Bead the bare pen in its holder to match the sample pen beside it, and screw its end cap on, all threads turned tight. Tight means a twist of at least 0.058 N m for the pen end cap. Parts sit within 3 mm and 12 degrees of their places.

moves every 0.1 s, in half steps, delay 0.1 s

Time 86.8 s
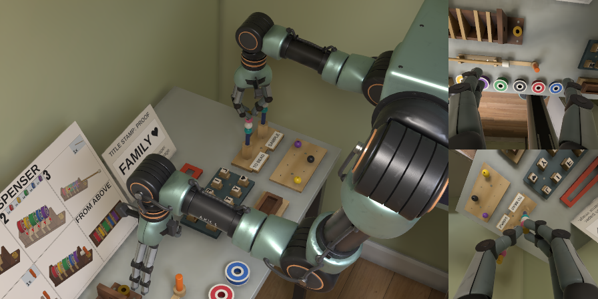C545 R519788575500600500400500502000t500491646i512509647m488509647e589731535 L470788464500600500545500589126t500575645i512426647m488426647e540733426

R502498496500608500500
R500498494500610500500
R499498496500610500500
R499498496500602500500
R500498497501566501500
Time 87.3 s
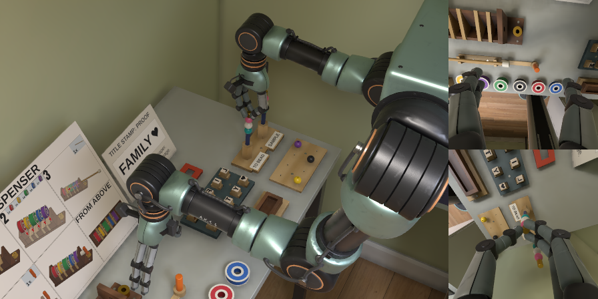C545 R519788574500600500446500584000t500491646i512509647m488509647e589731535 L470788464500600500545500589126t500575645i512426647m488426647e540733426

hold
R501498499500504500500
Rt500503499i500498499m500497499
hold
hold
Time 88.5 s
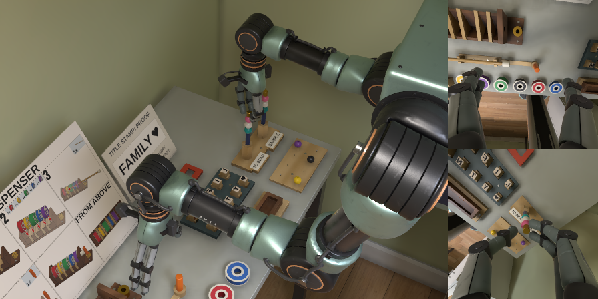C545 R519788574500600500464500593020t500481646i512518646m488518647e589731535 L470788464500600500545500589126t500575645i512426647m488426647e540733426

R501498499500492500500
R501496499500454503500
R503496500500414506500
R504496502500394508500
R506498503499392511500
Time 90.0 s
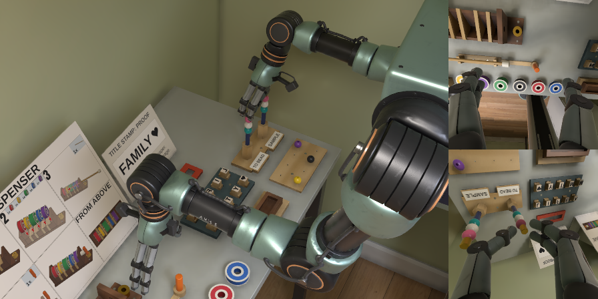C545 R519789576468593484472474408020t500481646i512518646m488518647e607730544 L470788464500600500545500589126t500575645i512426647m488426647e540733426

R500498500534398529500t500505498i500497499m500496499
R500500497534406523500t500503500i500497500m500497500
R500498497523440514500t500504500i500496500m500495500
R500498497508478506500t500503501
Rt500504500i500496500m500495500
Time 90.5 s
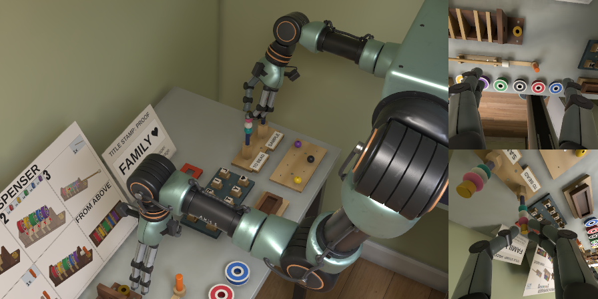C545 R519789576462591481545499410011t500485645i512514646m488513647e609730545 L470788464500600500545500589126t500575645i512426647m488426647e540733426

Rt500504500i500496500m500495500
Rt500505500i500496500m500495500
Rt500499500i500496500m500500499
Rt500499500i500496500m500501499
Rt500505498i500498499m500495498
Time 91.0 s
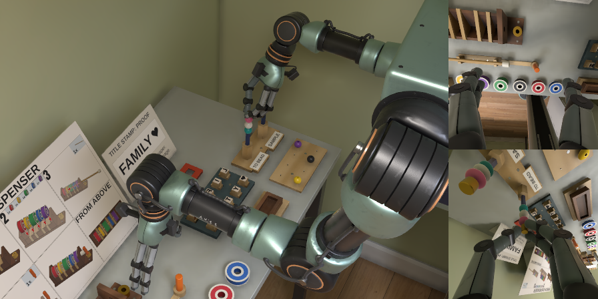C545 R519789576462590481545500411006t500487646i512509647m488511647e609730545 L470788464500600500545500589126t500575645i512426647m488426647e540733426

Rt500514494i500495497m500489496
Rt500516493i500491495m500487495
Ri500491496m500489496
hold
hold
R502496496500524500500
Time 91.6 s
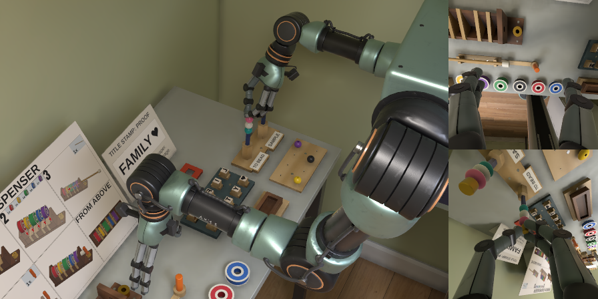C545 R519789576462591481545500411001t500491645i512509646m488508646e609730545 L470788464500600500545500589126t500575645i512426647m488426647e540733426

R503496494500548500500
R506498492501560501500
R505498493501560501500
R505498493500558500500
R502498493500558500500
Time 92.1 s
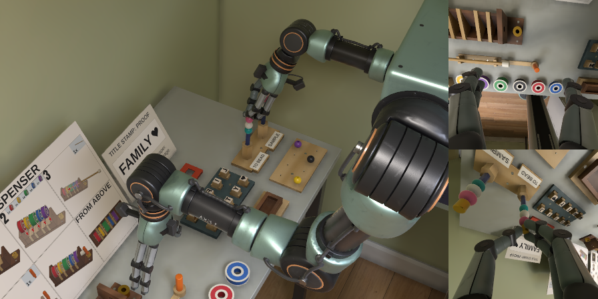C545 R519789575457590501497500400001t500491645i512509646m488508646e615733538 L470788464500600500545500589126t500575645i512426647m488426647e540733426

R502498493501560499500
R502498493500560500500
R500498492500560500500
R500498492500558500500
R500498492500558500500t500513494i500490496m500489495
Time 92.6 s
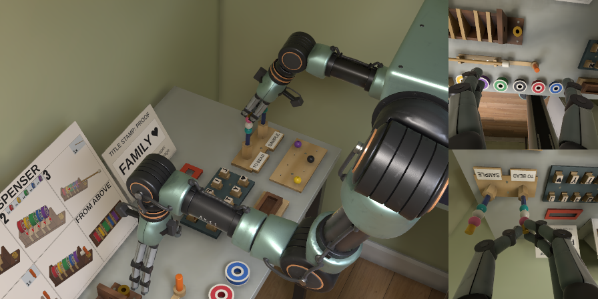C545 R520789575463591521450500413000t500491645i512509646m488508646e612736526 L470788464500600500545500589126t500575645i512426647m488426647e540733426

R500498494500560500500t500515492i500489495m500487494
R499498493500560500500t500513494i500490496m500489495
R499498493501558499500t500515492i500489495m500487494
R497498494501552499500t500513494i500491496m500489495
R499498496500544500500t500515492i500489495m500487494
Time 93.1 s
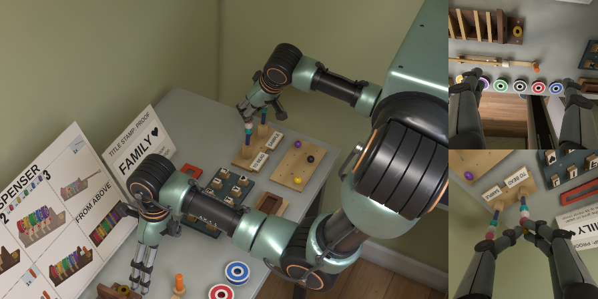C545 R519789574481591538411500455000t500491645i512509646m488508646e602737516 L470788464500600500545500589126t500575645i512426647m488426647e540733426

R499498496500540500500t500513494i500490496m500489495
R500498497500540500500t500512494i500491496
R499498496500540500500
R499498496501540499500
R499498496501540499500
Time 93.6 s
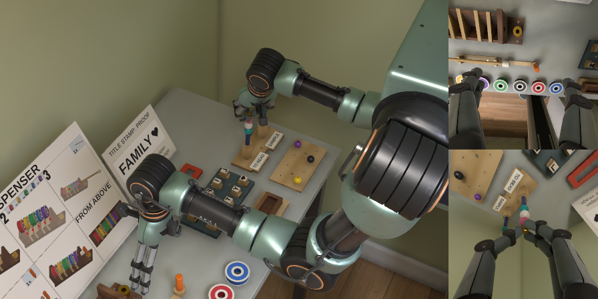C545 R519789574494591541401500486000t500491645i512509646m488508646e593736513 L470788464500600500545500589126t500575645i512426647m488426647e540733426

R499498496500540500500
R497498497501540501500
R497498497501540501500
R499498499500540500500t500513493
R499498499500540500500t500515493i500490496m500487495
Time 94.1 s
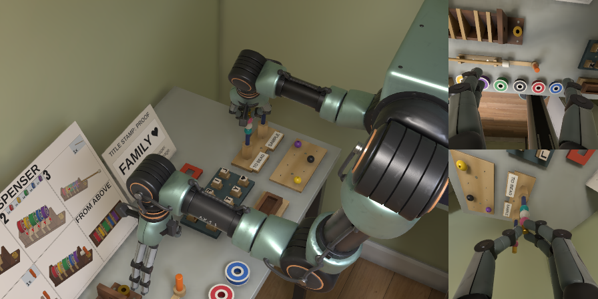C545 R519789573510591541403500523001t500491645i512509646m488508646e584734515 L470788464500600500545500589126t500575645i512426647m488426647e540733426

R497498497500540500500t500517491i500489495m500485493
R497498497500540500500t500513494i500492497m500489496
R499498499500540500500
R500498500500540500500i500491496m500489495
R500498500500540500500t500515493i500490496m500487494
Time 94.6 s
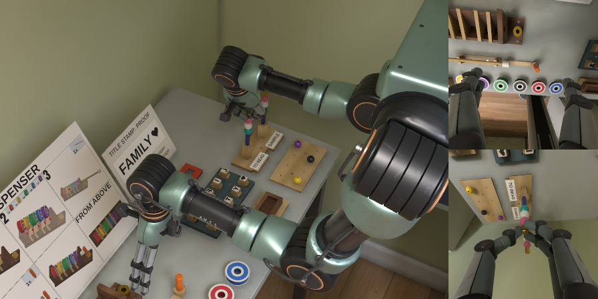C545 R518789573525591534420500560001t500491645i512508646m488509647e576730520 L470788464500600500545500589126t500575645i512426647m488426647e540733426

R499498499500538500500t500517491i500489495m500485493
R499498499500540500500t500518491i500488495
R499496499500540500500
R500496500501540499500
R500498500501540499500t500512494i500492497m500488495
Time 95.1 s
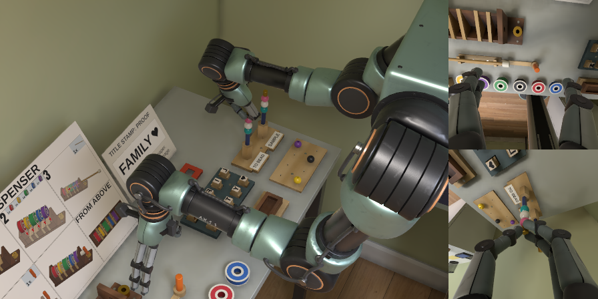C545 R518789573535591523444500583000t500492645i512508646m488509647e569725526 L470788464500600500545500589126t500575645i512426647m488426647e540733426

R500498500500540500500
R500498500500538500500
R501498499500524500500t500513494i500492496
Rt500515493i500491496m500485494
Rt500516491i500489495m500484492
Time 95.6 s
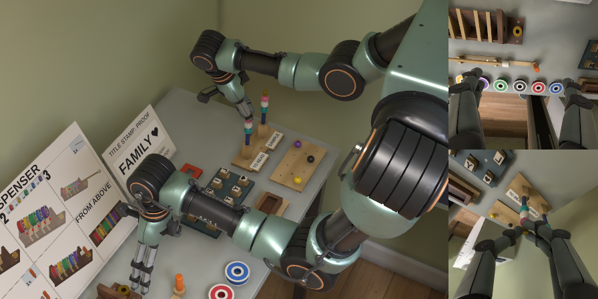C545 R517789573540591513470500596000t500491645i512507645m488510647e565721531 L470788464500600500545500589126t500575645i512426647m488426647e540733426

Rt500517491m500483492
hold
Rt500510495i500494497m500490495
Rt500498499i500504500m500501498
Rt500489501i500511501m500508499
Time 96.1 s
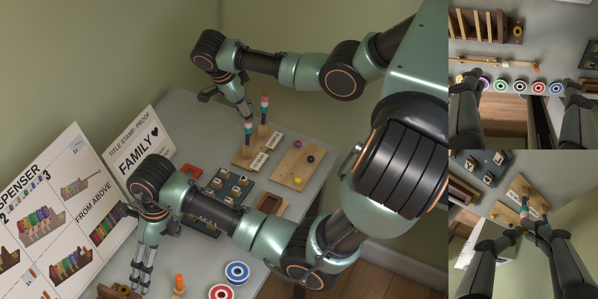C545 R517789573540591513470500595003t500490644i512508645m488512647e565721531 L470788464500600500545500589126t500575645i512426647m488426647e540733426

Rt500488501i500512502m500509500
Rt500490501i500513502m500508500
Rt500496500i500506501m500504500
Ri500501500m500501500
Rm500499500
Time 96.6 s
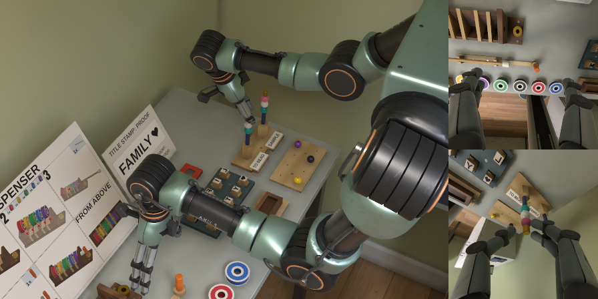C545 R517789573540591513470500595024t500479645i512520647m488520647e565721531 L470788464500600500545500589126t500575645i512426647m488426647e540733426

hold
hold
R501484499497500511500t500491500i500508500m500509500
R504470499493500522500m500509500
R516454497491500532500t500493500
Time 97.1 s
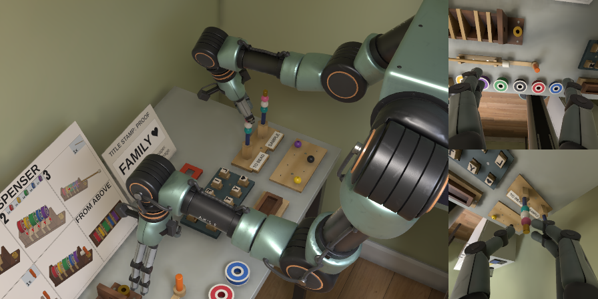C545 R517786573533594510470500595034t500473645i512525647m488525647e569724531 L470789464500600500545500589126t500575645i512426647m488426647e540733426

R525446491490500533500
R545458481490500533500
R568478468490500533500
R581490459492500526500
R582494456493500517500
